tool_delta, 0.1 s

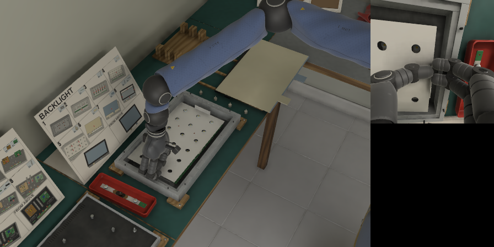R -96 1261 939, -4 99 -9, -50 -10 -86, 0, tips 0 -9 158, 15 9 160, -15 8 160. Base. Camera 1304, 0 74 68, 100 0 0

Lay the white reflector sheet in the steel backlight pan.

R500501505486500500500t500518488i500484489m500485491 B500500500
